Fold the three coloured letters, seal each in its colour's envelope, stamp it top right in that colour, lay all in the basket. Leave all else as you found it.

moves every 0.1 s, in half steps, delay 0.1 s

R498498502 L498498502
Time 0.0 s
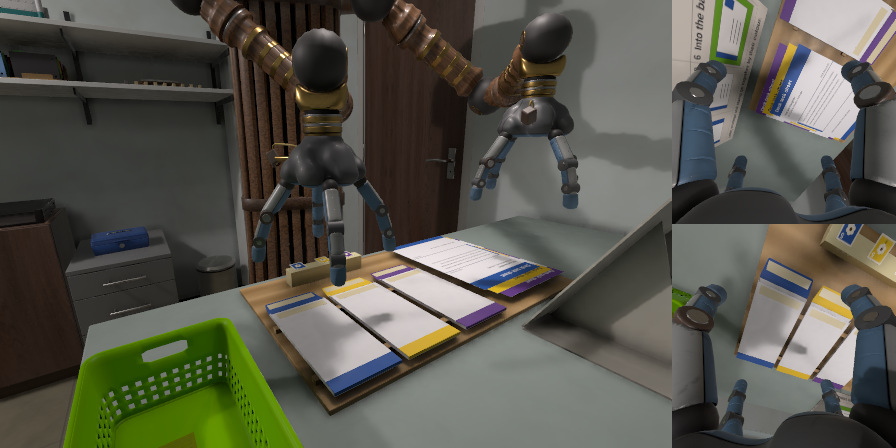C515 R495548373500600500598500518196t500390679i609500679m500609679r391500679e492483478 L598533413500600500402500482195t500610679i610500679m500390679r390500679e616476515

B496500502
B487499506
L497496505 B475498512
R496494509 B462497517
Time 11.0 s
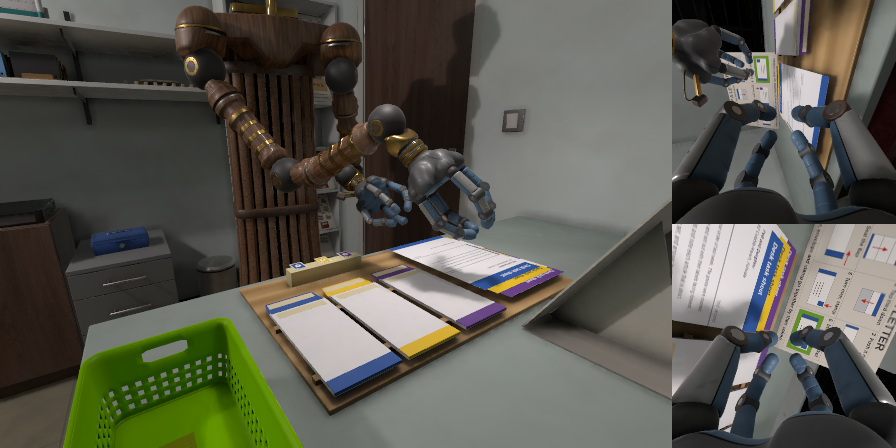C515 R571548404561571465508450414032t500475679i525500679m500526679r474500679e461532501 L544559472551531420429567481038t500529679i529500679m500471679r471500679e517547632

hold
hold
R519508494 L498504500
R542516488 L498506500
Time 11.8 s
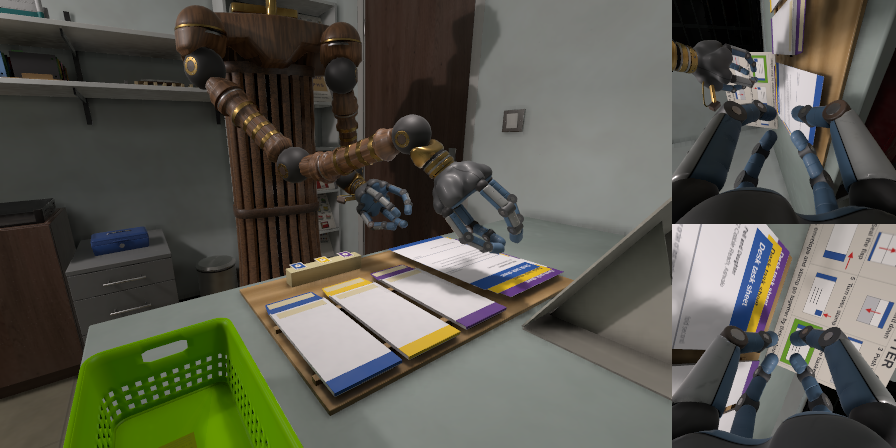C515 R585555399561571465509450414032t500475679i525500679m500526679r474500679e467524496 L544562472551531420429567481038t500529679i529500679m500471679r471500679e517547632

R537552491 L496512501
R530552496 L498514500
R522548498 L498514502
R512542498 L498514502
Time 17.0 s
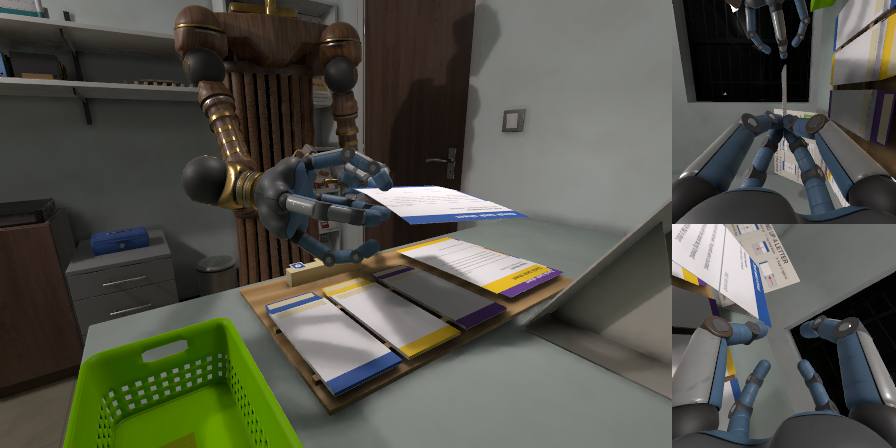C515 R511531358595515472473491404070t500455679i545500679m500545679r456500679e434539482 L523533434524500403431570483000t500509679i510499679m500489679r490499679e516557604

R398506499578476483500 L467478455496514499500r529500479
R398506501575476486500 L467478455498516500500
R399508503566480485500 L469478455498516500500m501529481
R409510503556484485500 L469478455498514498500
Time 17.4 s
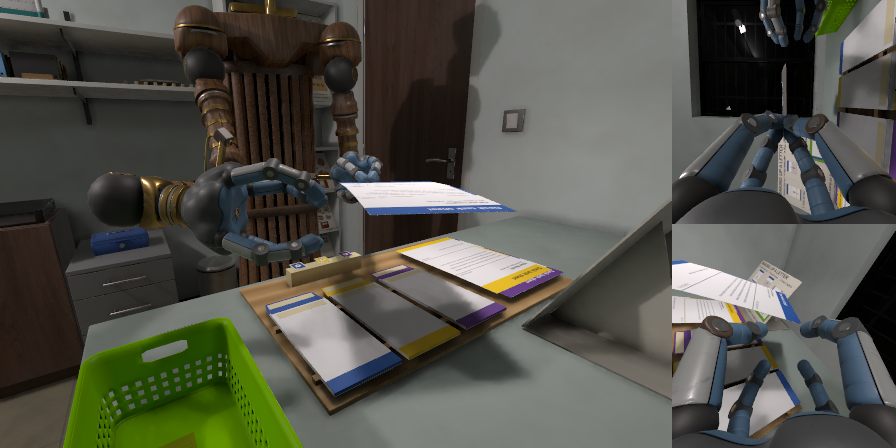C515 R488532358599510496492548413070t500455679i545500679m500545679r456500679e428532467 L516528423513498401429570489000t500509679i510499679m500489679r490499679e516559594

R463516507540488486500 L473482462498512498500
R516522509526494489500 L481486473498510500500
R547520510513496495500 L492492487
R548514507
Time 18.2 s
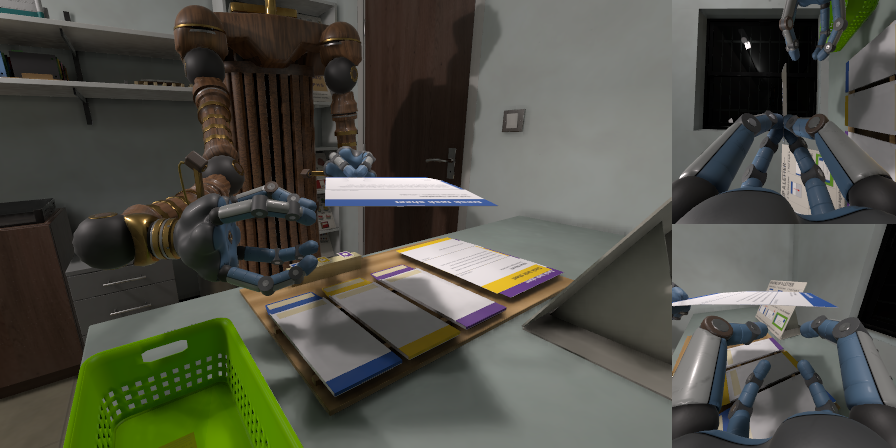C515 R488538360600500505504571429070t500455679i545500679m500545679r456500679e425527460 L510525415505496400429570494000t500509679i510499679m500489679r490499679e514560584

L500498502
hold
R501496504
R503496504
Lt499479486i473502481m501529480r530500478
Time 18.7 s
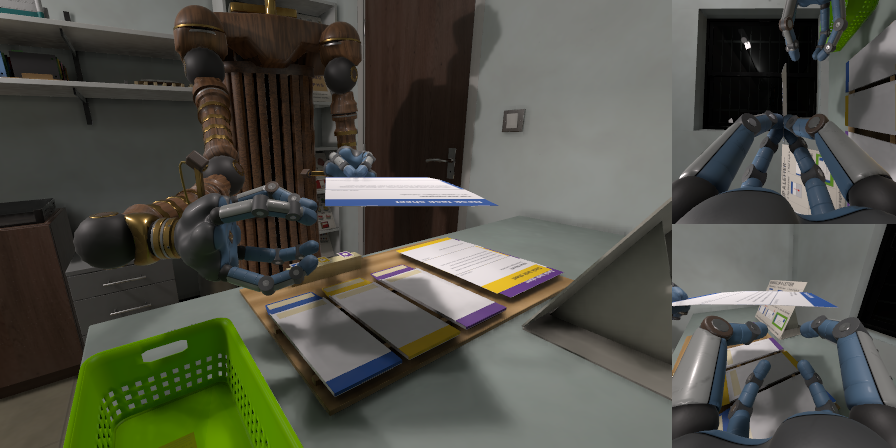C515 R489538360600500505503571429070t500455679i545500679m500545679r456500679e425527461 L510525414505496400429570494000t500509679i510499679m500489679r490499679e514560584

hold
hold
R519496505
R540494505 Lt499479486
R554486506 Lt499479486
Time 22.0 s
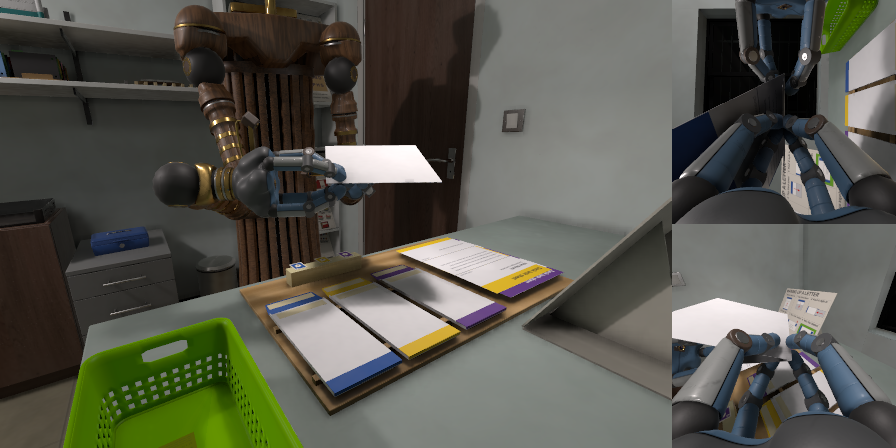C515 R500524393600501504502576435019t500478679i516500680m500516680r483500680e430546492 L510525414505496400429570494000t500508679i510499679m500489679r490498679e514560584

R498498502504500501500t500512496i488500493m500491494r509500494 Lt498479486
R498500502506500499500t500513495i486500491m500489492r512500492 Lt498479486
R498500502506500499500t500510495i485500491m500487492r514499491 Lt498479486
R498500502506500501500t500509495i483501490m501485491r517499490 Lt498480486
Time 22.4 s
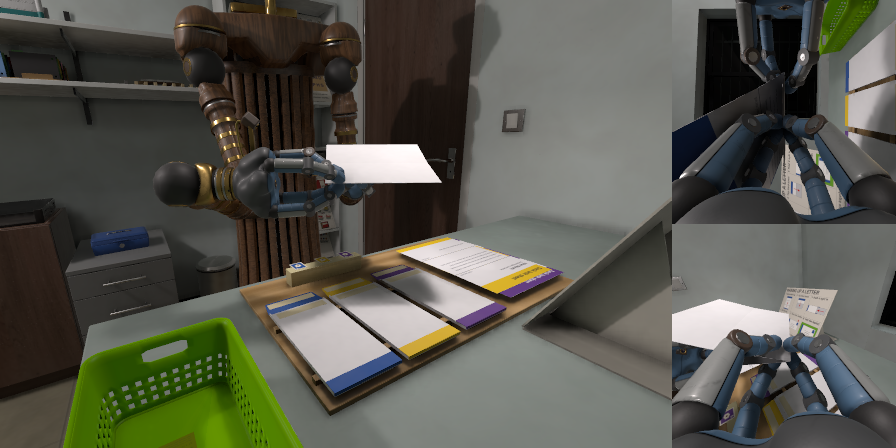C515 R500524393600500504502578438009t500483677i512499677m500511677r486501677e431546492 L510525415505496400429570494000t500508679i510499679m500489679r490498679e514560584

Rt500510494i482502489m501484490r518499489 Lt498480486
R498498502502500500500 Lt498480487
R498498502502500500500m501484490r518499489 Lt498479487i473501482
Ri483503489 Lt498479487
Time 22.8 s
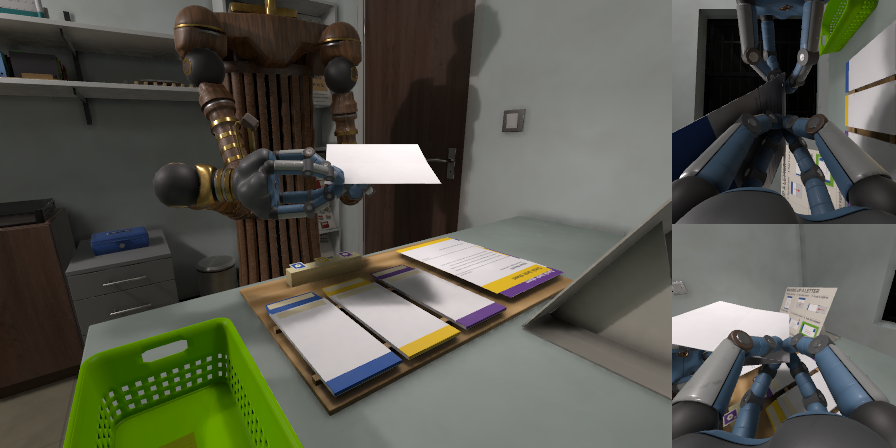C515 R500524393600501504502580440006t500484676i510499677m499510676r487501677e431546492 L510525415505496400429570494000t500508679i510499679m500489679r490498679e514560584

Ri483504489 Lt498479487
Rr519499488 Lt498480486
Lt498484490i479501487m500523485r523500484
Lt499495497i493500496m500508496r508500495
Lt500501500i501500500m500499500r499500500
Ri483505489 Lt500501500i501500500m500499500r499500500
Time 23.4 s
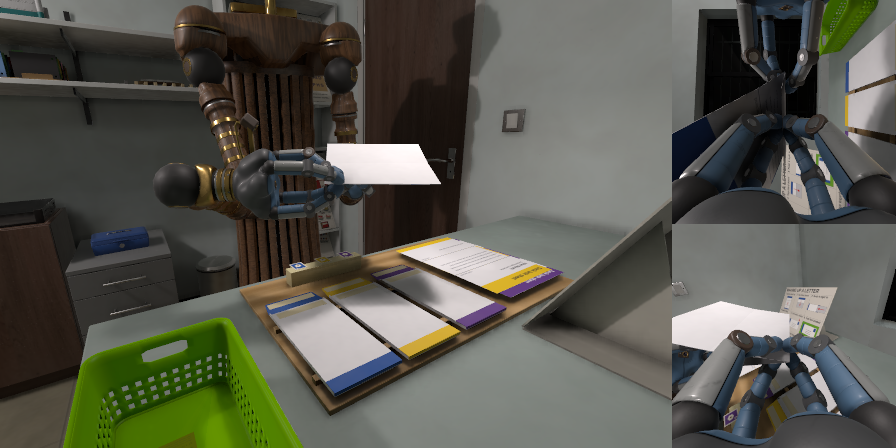C515 R500524393600501504502581441006t500484676i510499677m499510676r487501677e431546492 L510525415505496400429570494002t500509679i511498679m500487680r489498679e514560584

Lt500502499i501500499m500499499r499500499
Li502501499m499499499r498500499
Lt500506499i505501499m499495499r495500499
Lt500507500i507502500m499493499r495501500
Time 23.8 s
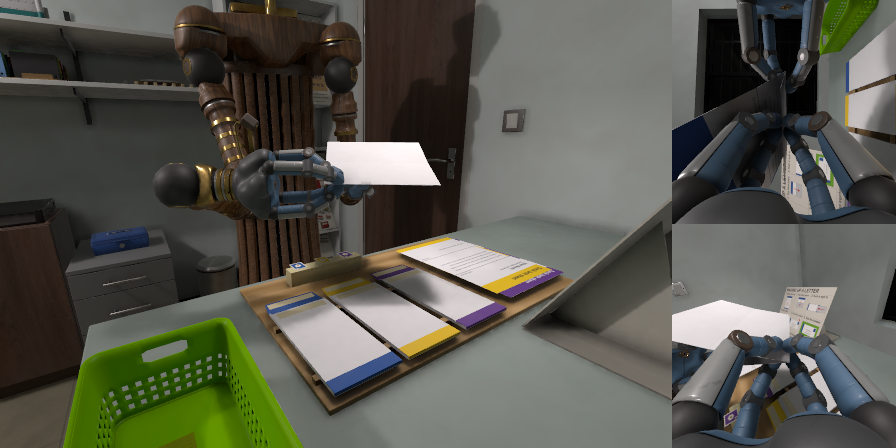C515 R500524393600501504502581441006t500484676i510499677m499510676r487501677e431546492 L510525415505496400429570494006t500511679i513498679m500485679r486498678e514560584

Ri483506489r519500488 Li508502500
Rt500511494i481506488m502481488r522500486 Li507503501m499495500
Rt499513492i478506485m502479485r524500483 L499498506
Rt499514492i477506484m502477484r526500482 L498500523r500501500
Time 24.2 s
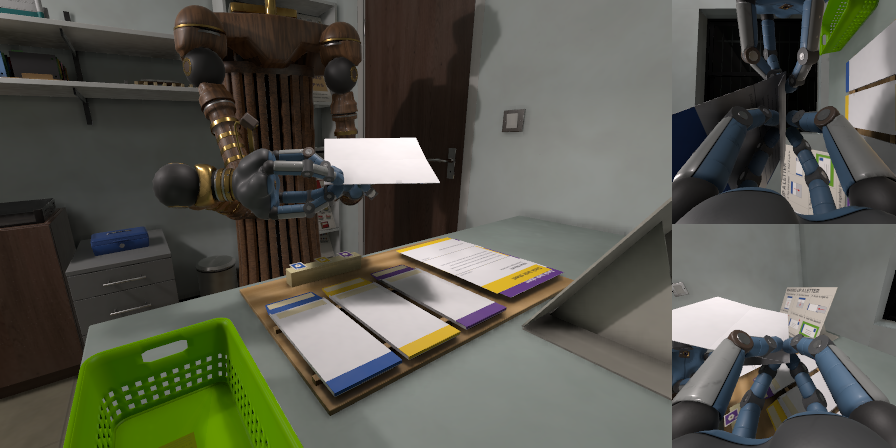C515 R500524393600501504502581441006t500485676i510500677m499510676r487501677e431546492 L510525415505496400429570494019t500518679i520499678m500480678r482499679e514560584

Rt499513492 L496500543i502502501e527494536
Rm502478485 L497500568500502500500e536490560
Rt499512493 L496502586502502500500i499501500m500501501e535486579
Rt499505497i485507490m503485491r514501491 L496500596502500502500i496499500m500502501e531480590
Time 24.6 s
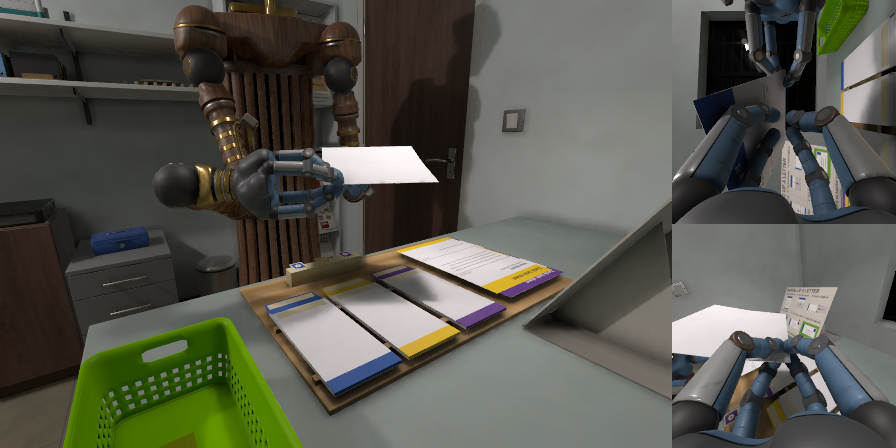C515 R500524393600500504502581441003t500487675i509500676m499510676r490499675e431546492 L510525426504497400429570495020t500518679i523502679m500478678r482500679e519559593

Rt499504498i486507491m503486491 L493494601502500502500m500504500
Ri485507490 L495472591502500500500i496499499
Rt499505497i485508490 L498450574502500500500
Rt499505497m503484490 L499442551i499499500
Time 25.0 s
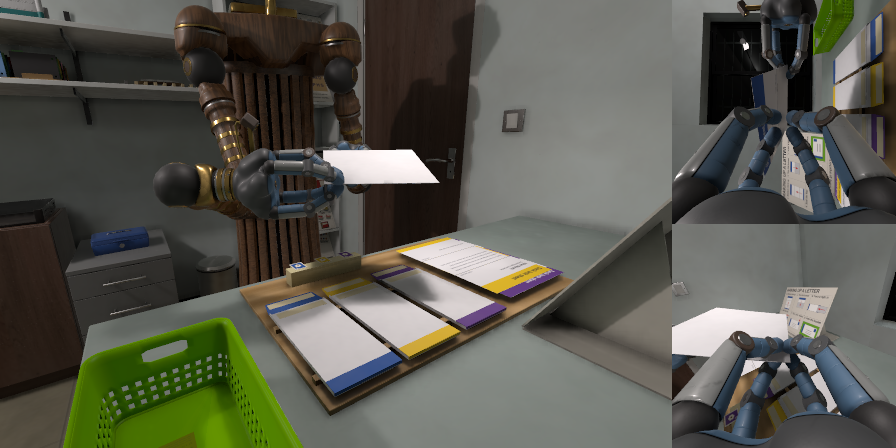C515 R500524393600501504502581441004t500487676i510500676m499510676r489500676e431546492 L509521446504499400429570496017t500518679i519501679m500481679r482500679e525554613

Rt499505497m504484490 L500444533
Rm504485490 L499464514e515498495
Le509500494
Ri484509489
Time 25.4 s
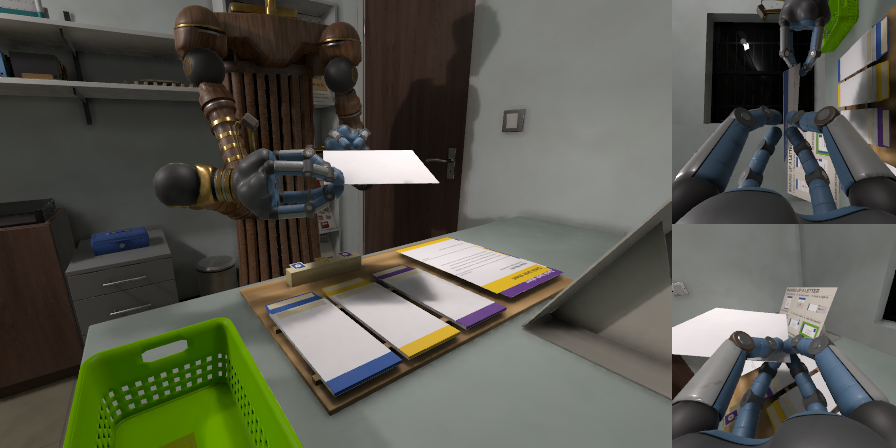C515 R500524393600501504502581441004t500487675i510500676m499510676r489500676e431545492 L509512452504500400429570497017t500518679i518500679m500482679r482500679e529552617

hold
R498498502498500500500t499504497 L496496503t500503500i503500500m500497500r497500500
R500500502486500499500m505485490 L493484495t500509500i509500500m500491500r491500500
R500500502473500497500t499504498 L489474486t500514500i514500500m500486500r486500500
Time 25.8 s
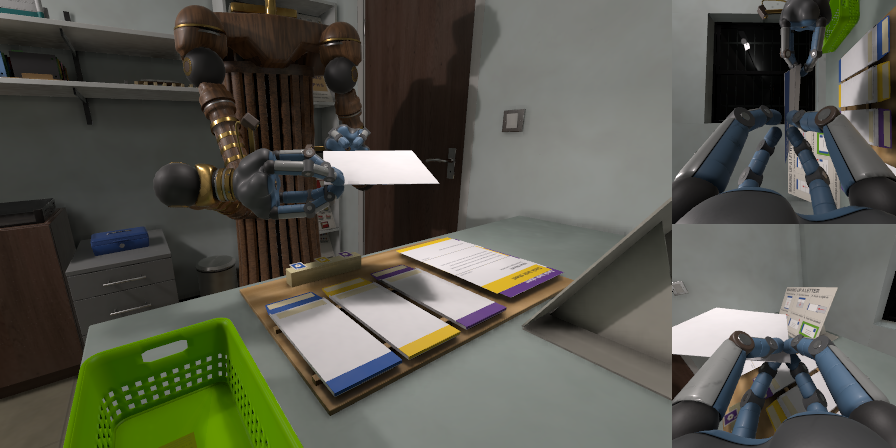C515 R500524393600501504502579439004t500487675i510500676m499511676r489500676e431545492 L509512452504499400429570496019t500520679i519500679m500481679r481500679e529552616

R500502502469500496500i483509488m505483489r515500490 L490482467502498500500t500513500i514500500m500486500r486500500
R500502500471500495500t499507496i480509486m505481487r518500488 L495498452
R500500500481500497500t499509495i478509484m505478485r520500486 L499522453500500498500
Ri476509483m505477484r522500485 L499542464
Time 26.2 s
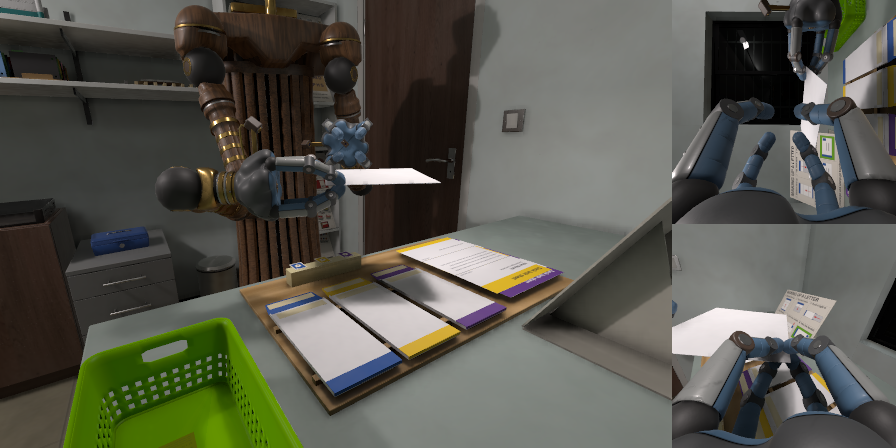C515 R500525393600499504504564423004t500487675i509500676m499510676r489500675e430546492 L508510444505500400429570496048t500534679i534500679m500466678r467500678e526556606

R499496504t499506497i480510486m505480487r519500488 L501552473
Rt499503498i486509490m506484490r514500491 L499554476
L500554469e493506485
Ri483509489r514500491 L501548463e493508473
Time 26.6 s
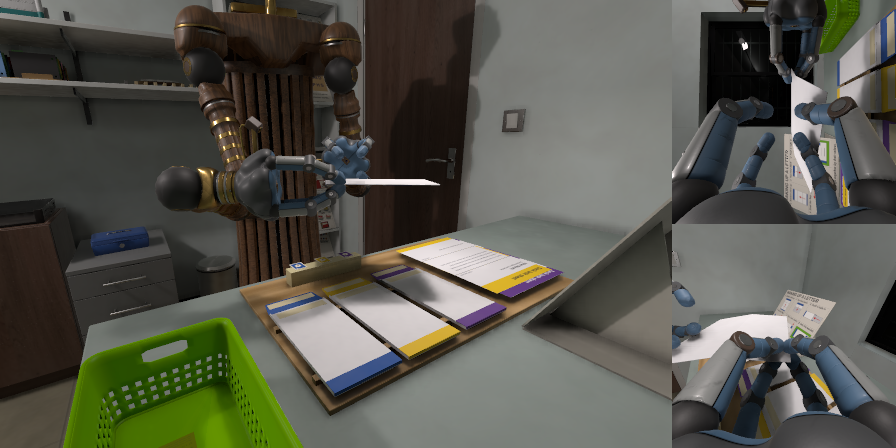C515 R500525393600499504504563423004t500487675i510500676m500511676r490500676e430546492 L508521437505499400429571496049t500534679i535500679m500465678r466500678e523557604

Rt500505497i480509486m505480486r516500489 L501534453e486510460
Rt500507496i477509484m505477484r519500487 L502518445
Rt500508495i475509482m505476483r521500485 L501502443
Ri476509483 L500488445
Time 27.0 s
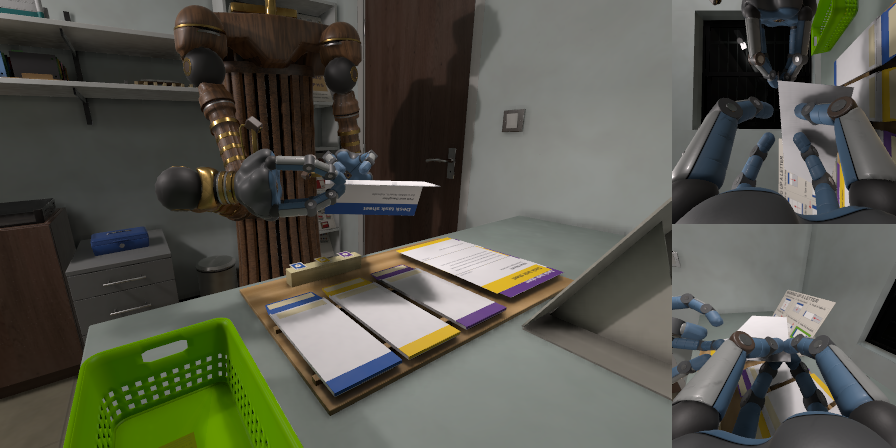C515 R500525393600499504504563423003t500488675i510500676m500510676r490500675e430546492 L509528425505499400429571496049t500534679i535500679m500465678r466500678e520559596

Rt500503498i484509489m506483489r514500491 L501484453
Rt500502499i485509490m506484490r513500492 L500486465
Ri484509490 L501490484
Ri482509488 Lr500500501
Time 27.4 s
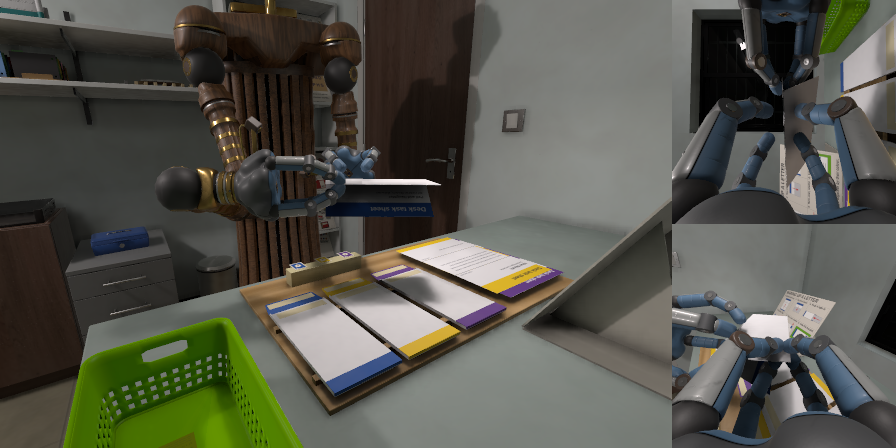C515 R500525393600499504504563423004t500487676i510500676m500511676r490500675e430546492 L509525415505499400429571496049t500534679i535500679m500465678r465500678e515560584

Rm506483489 L498498502
hold
Lr500499500
L500498502502500502500t500498500i497500500m500502500r501499499
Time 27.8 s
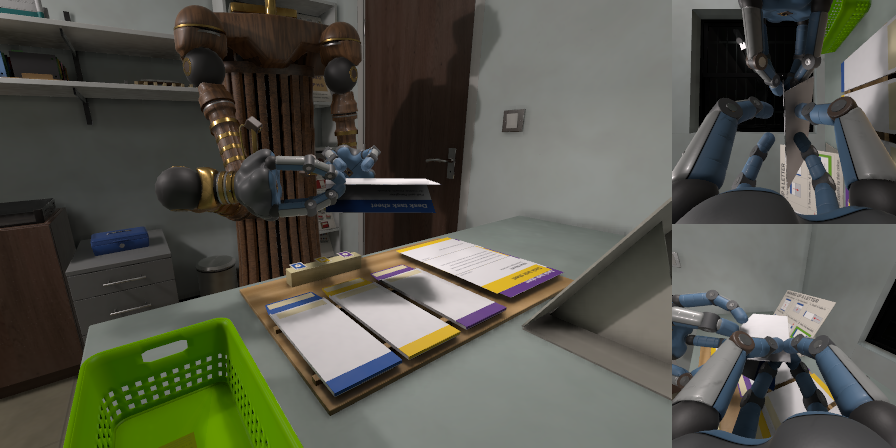C515 R500525393600499504504563423004t500487676i510500676m500511676r490500676e430546492 L509525415505500400429571496049t500534679i535500679m500465678r465500679e514560583

L502498502511500502500t500496500i495500500m500504500
Rm507484489 L502496502519502505500t500496500i495500500r501500500
L502496500521502504500t500496500i495500500m500504500
L502496500517502503500t500501500i495500500m500504500
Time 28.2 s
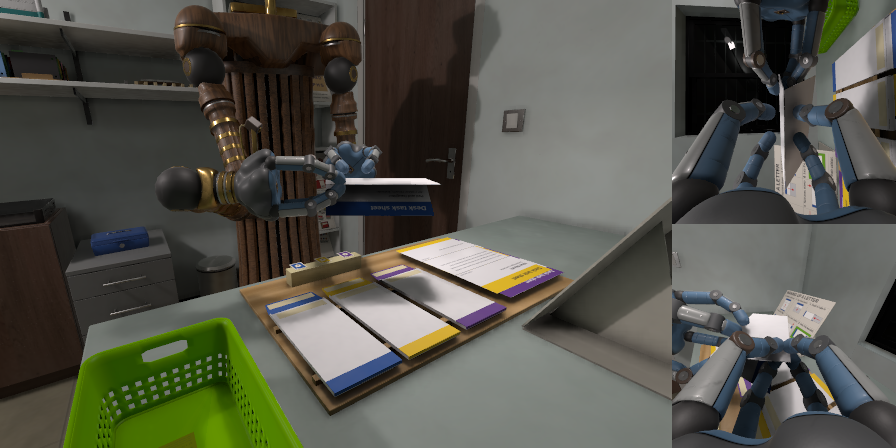C515 R500525393600499504504563423004t500487676i510500676m500511676r490500675e430546492 L510525415504510401428569504043t500531679i530500679m500469679r466500679e513561581

Ri481508487 L500498502509502502500t500501500i495500500m500504500
Li494500500m500504500r499500500
Li494500500m500505500
Li494500500
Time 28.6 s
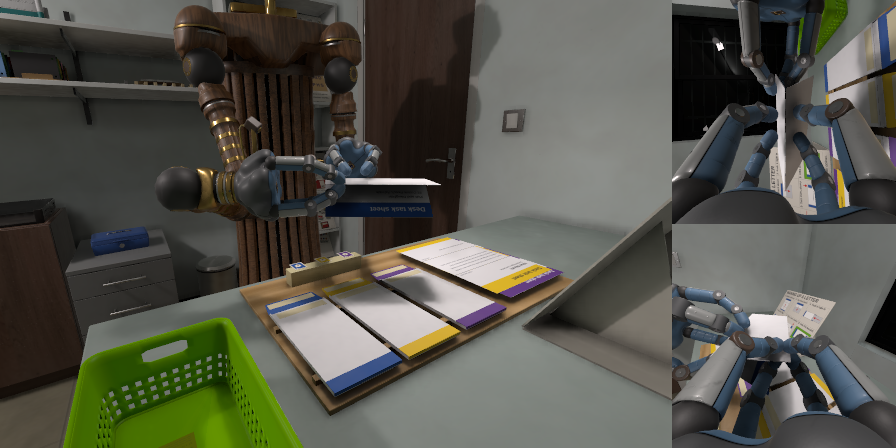C515 R500525393600499504504563423004t500487676i510500676m500510676r490500675e430546492 L510525415503515401427568509039t500532679i524500679m500473679r466500679e511561578

Li494500500m500505500
Li494500500m500505500
Rm507483489 Li494500499m500505500
Li493500499m500505500
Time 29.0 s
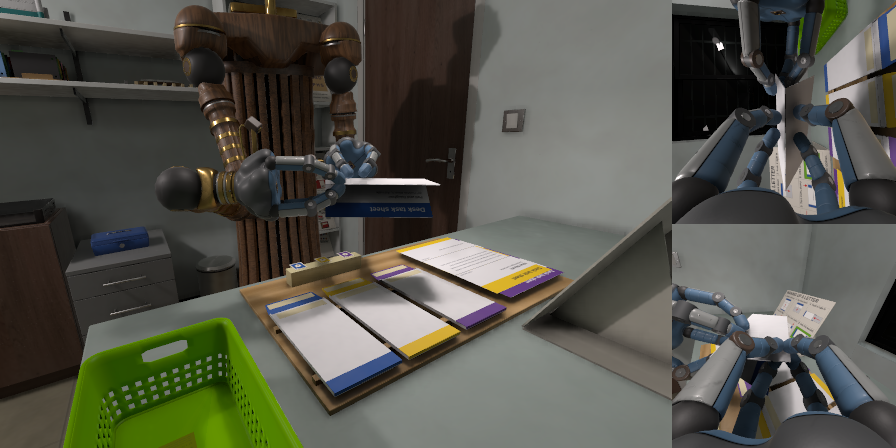C515 R500525393600499504504563423004t500487676i510500676m500510676r490500675e430546492 L510525415503515401427568509033t500532679i517500680m500479679r465500679e511561578

Li494500500m500505500
Li497500500m500505500
Ri480508487m508483489 Li500500499m500506500
Lm500506500
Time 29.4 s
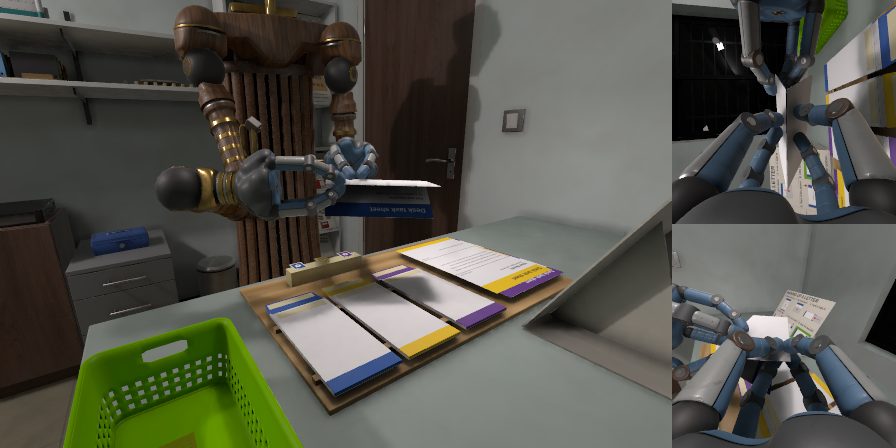C515 R500525393600499504504563423004t500487676i510500676m500510676r490500675e430546492 L510525415503515401427568508028t500532679i513500680m500484679r465500679e511561578

Lm500506500
Ri481508487
Rt500502499 L500498502t500492497i489500495m500511493r511500496
Lt500485493i479500488m500520486r521500490
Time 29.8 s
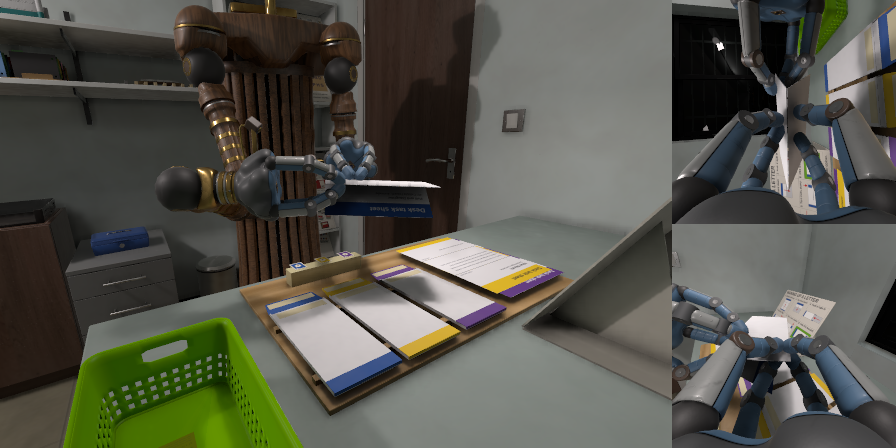C515 R500525393600499504504563423004t500487676i510500677m500510676r490500675e430546492 L510525415503515401427568508023t500532679i514500679m500489680r465500679e511561578

Lt500489495i483500490m501516488r517500492
Ri481509487r512499493 Lt500490495i484499489m501518487r513498494
Rr512500492 Lt500489494i481499487m501521486r512496494
Rr513500492 Lt500487493i479500485m501523484r514495493
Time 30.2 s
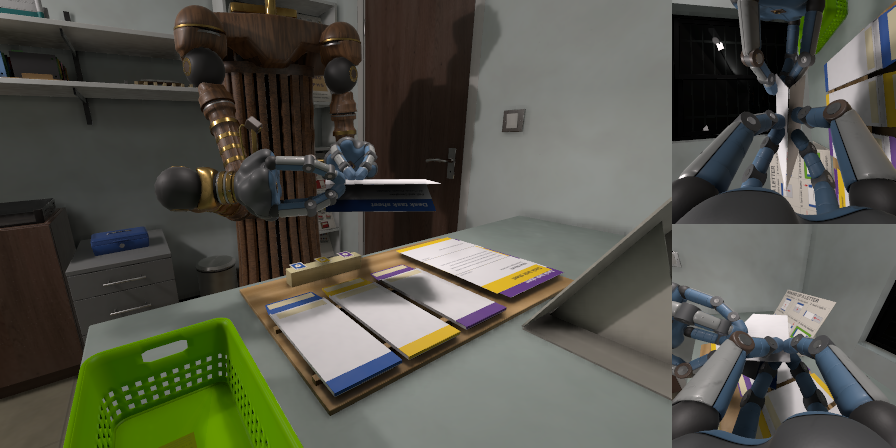C515 R500525393600499504504563423004t500487676i510500677m500510676r490500676e430546492 L510525414503515401427568508017t500526677i510500677m499490678r475503675e511561578

Rt500501499i490504494m504491495r507500496 Lt500484491i475500482m501527480r518496491
Rt500499500i499500500m500499500r499500500 Lt500485492
Ri501500500m500501500 Lr519497489
Rt500499500i502501500m501502500r498500500 Lr518497490
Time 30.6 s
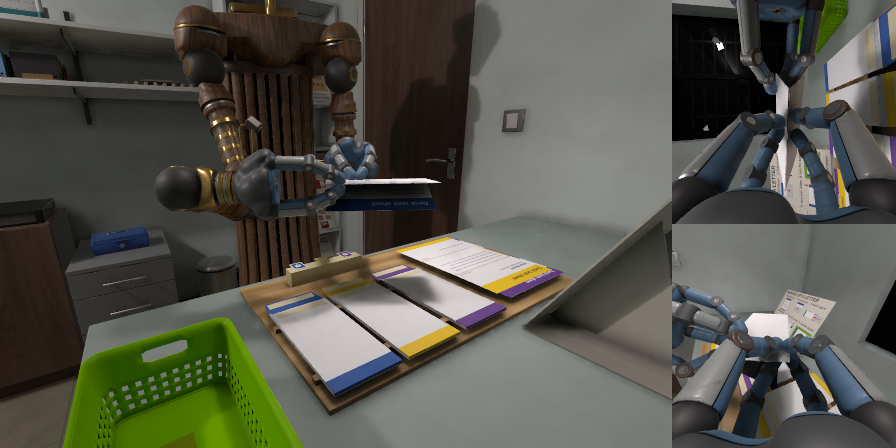C515 R500525393600499504504563423007t500485676i510499677m499511677r488500676e430546492 L510525415503515401427568508016t500525676i510500677m500490678r477503675e511561578

Rt500498500i503501500m501502499r498500499
Rt500497500i503500500m501502499r497500499 L498500502r515496491
Rt500490501i513500501m501511500r488500501
Rt500487502i516500501m501518501r480500502
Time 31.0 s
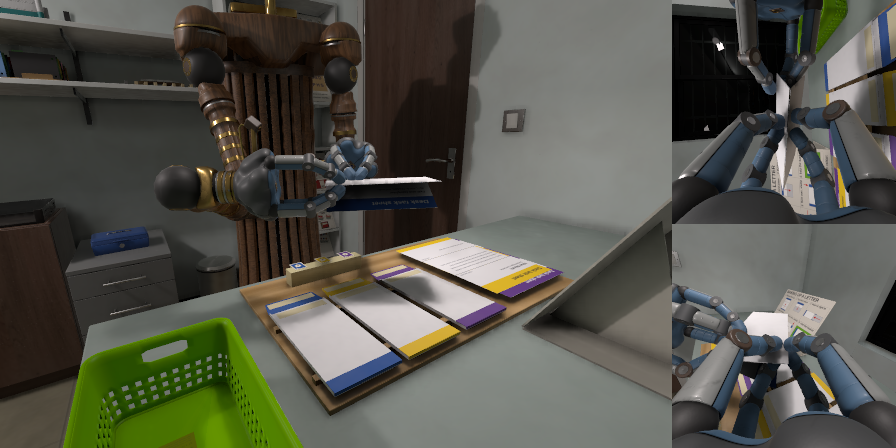C515 R500525393600500504504563423013t500483676i514500677m499515676r486501676e430546492 L510526415503515401427568508016t500525676i510500677m500490678r479505673e511561578

Ri515500502m501518502r478499503 L498496500500500502500
Rm500509502r479497503
R501502506500500498500t500498501m500502502r481496504
Rr483496504
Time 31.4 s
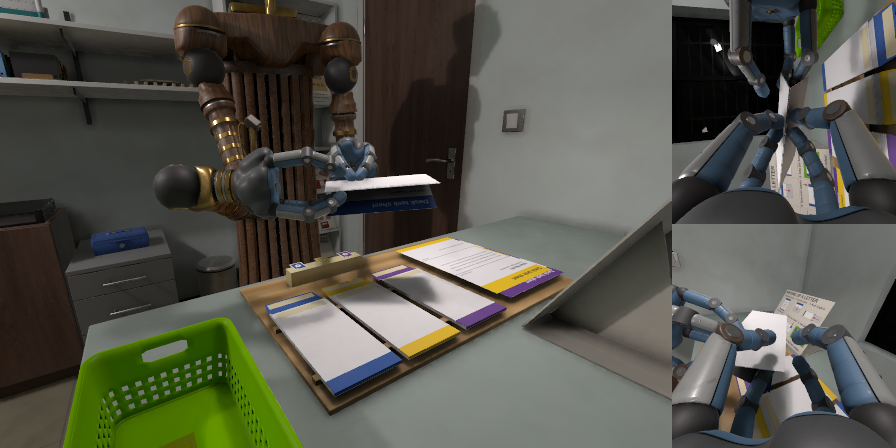C515 R500524392600500504504563423042t500471678i529500679m500532678r472503676e430546492 L510526415502517401428568510016t500525676i510500677m501489678r482505672e511561578

R498504500r485495504 Lr512495494
R490504492502500500500t500499500i501500500r486495504
R482504481505500503500r488496504
R476504470507500505500
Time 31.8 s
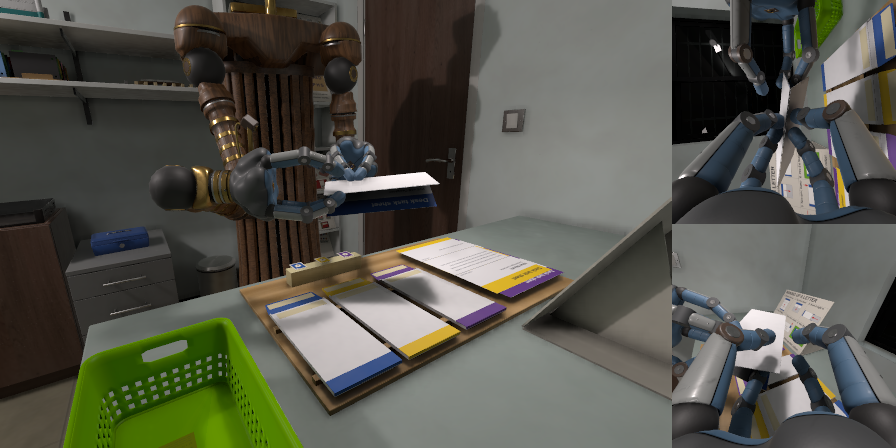C515 R499524390600500505504564423042t500469679i530500679m500531679r464498679e430545490 L510526415502517401428568510016t500525676i510500677m501490678r483504672e511561578

R466504472507498505500r495500502
R454504484507490503500r499502501
R452502507507482503500r503502500 Lt500489494r511497493
R455504531507476503500r506503499e468494471 Lt500491495m502525482
